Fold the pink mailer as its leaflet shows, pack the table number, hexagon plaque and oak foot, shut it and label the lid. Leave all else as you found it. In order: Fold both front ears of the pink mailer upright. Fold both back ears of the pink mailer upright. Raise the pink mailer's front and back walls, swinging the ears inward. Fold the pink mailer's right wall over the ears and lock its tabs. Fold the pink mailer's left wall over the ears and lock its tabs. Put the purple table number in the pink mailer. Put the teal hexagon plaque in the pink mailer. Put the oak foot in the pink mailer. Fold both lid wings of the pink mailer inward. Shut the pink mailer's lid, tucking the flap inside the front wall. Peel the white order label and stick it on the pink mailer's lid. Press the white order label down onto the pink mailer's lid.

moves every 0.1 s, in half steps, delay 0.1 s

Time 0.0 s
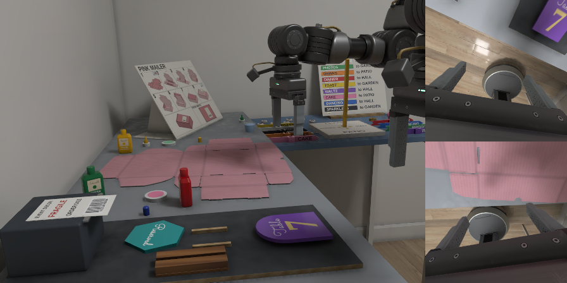C515 R545556474500600500474500597110e619510498 L571549362500600500474500597110e645507378

hold
B503500496
B511500485
B522499470
R495504503 B532499456
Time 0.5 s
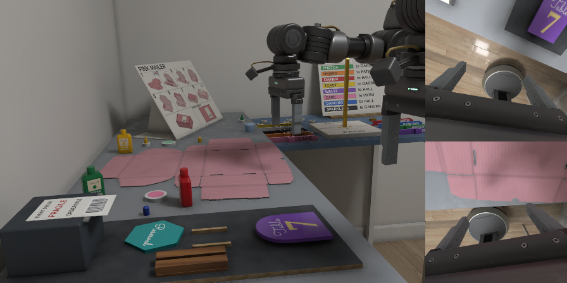C515 R544555477500600500477500597110e618510498 L566549365500600500477500597110e642507378

L490504505 B541498446
R494504505 B548497436
B552497430
B553497429
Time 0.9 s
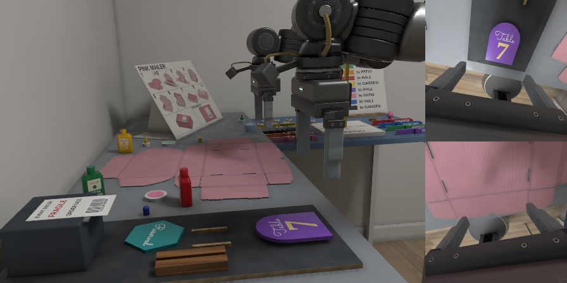C515 R532556499500600500495500600110e610510506 L533549385500600500495500600110e615507383

L501498503 B553496428
B550496431
B546497440
B539498450
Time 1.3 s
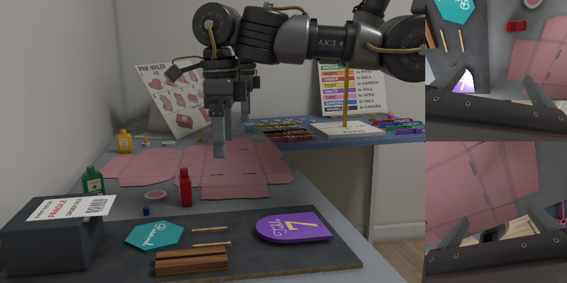C515 R524556525500600500514500599110e601510519 L504549413500600500514500599110e579507398

L503498497 B530498460
R503496497 B520499473
L506496494 B510499488
R502496494
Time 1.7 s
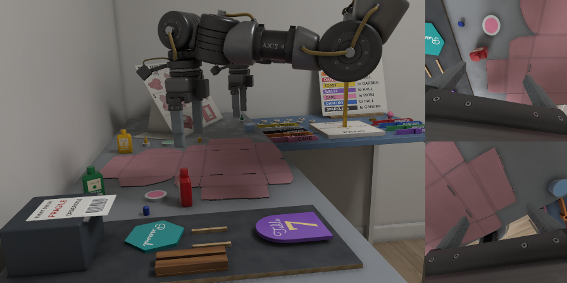C515 R520556543500600500526500597110e596510527 L486549434500600500526500596110e559507409

hold
hold
hold
hold
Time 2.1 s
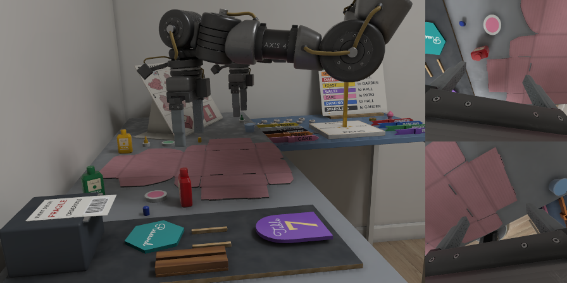C515 R521556542500600500526500596110e596510527 L487549434500600500526500596110e559507409

hold
hold
hold
B500500500
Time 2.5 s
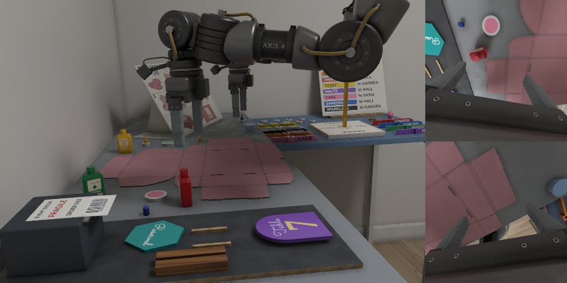C515 R520556543500600500526500596110e596510527 L486549434500600500527500596110e559507410

R494498505503500503500
R482494509508502509500
R471488512514504515500
R460480513520504523500
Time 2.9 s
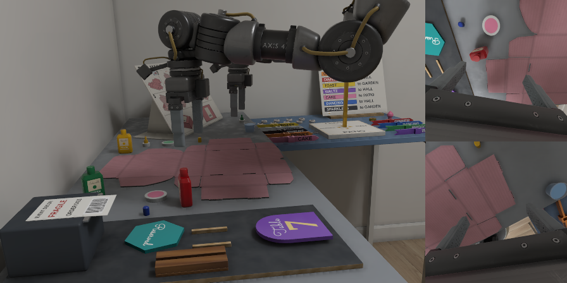C515 R518555544496600504527497596110e596510528 L486549434500600500527500596110e559507410

R449472509524502531500
R441466500523500539500
R437458488520496544500e515494557
R438450476516490549500e515488572
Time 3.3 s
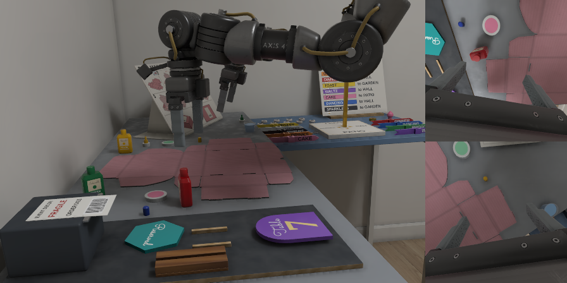C515 R508550545476595519530489595110e598509536 L487549434500600500527500596110e559507410

R448444467510484547500e511478583
R467444460504478541500e506470588
R487450460499474531500e504460594
R511464466493472521500e504452594
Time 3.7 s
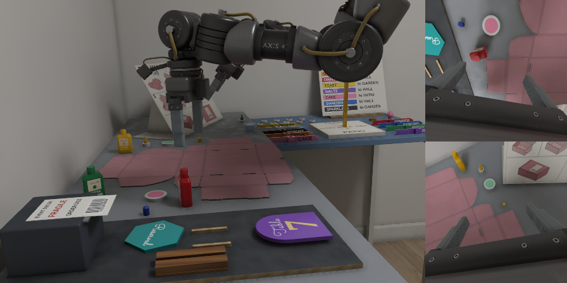C515 R497538539444580522524490597110e600504554 L486549434500600500527500596110e559507410

R536482474493474510500e506444594
R559500487492478499500e507442588
R577514502491480489500e511438583
R590524514492486481500e513440571
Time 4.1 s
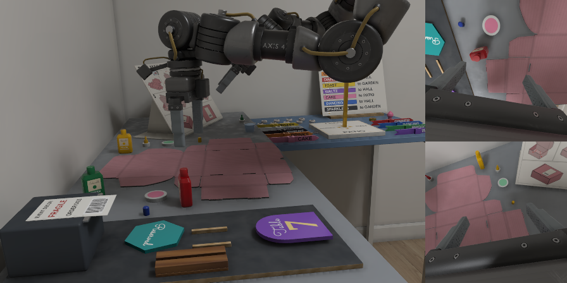C515 R506534533434575506505497600110e601493574 L487549434500600500527500596110e559507410

R596528527495492477500e515442564
R596528535497496476500e516446555
R587522536497500476500e513452544
R575516534498502479500e511462533
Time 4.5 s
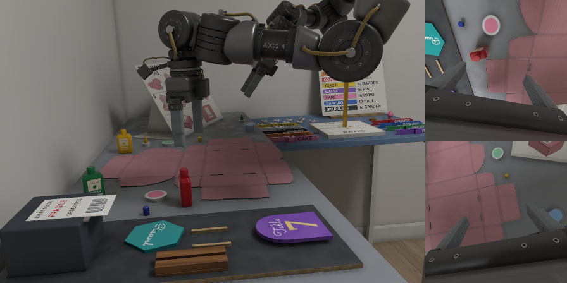C515 R524539538445584500499500600110e605481588 L487549434500600500527500596110e559507410

R556512528501502484500e507472523
R534508519501502490500
hold
hold
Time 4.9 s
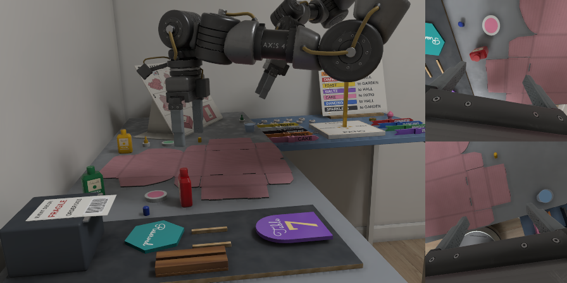C515 R537542544456590500501500600110e607475594 L487549434500600500527500596110e559507410

R500498500
hold
R500500500500500500460 L502500501499500502460
R500514500500500500460 L528506503492492518460
R500530500500500500460 L565512508485480541460
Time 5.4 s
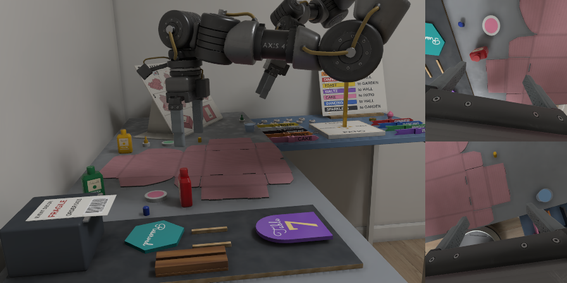C515 R537542544456590500501500600110e607475594 L487549434500600500527500596110e559507409

R502538501500500500460 L594518513488480551460
R503538499500500500460 L607524513497486547460e539510353
R501542498500500500460 L612530511509490538460
R498544499500498500460 L614534511517492526460
